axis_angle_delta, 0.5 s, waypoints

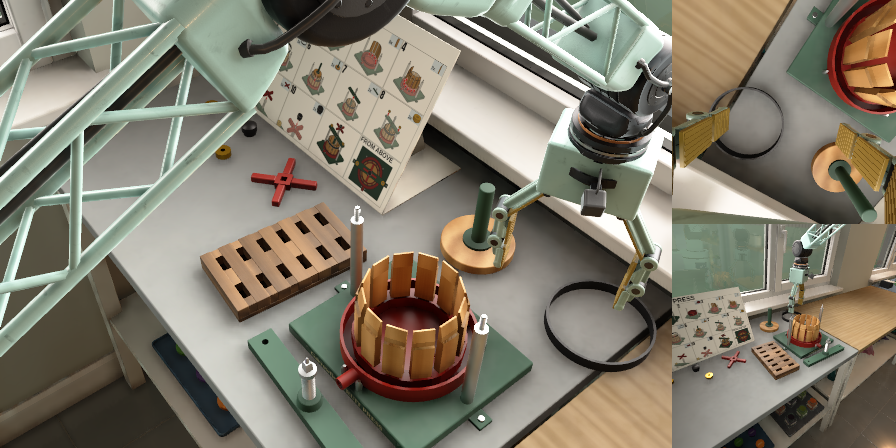R 982 -66 119, -3 1 -100, -42 91 2, 153. Base. Camera 319 -409 906, 44 55 -71, 78 -63 -1

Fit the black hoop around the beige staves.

position: 6.4 -4.8 -8.6; rotation: -0.33 -0.82 -0.48 1.8; gripper: 17.5
base: 0.0 0.0 0.0
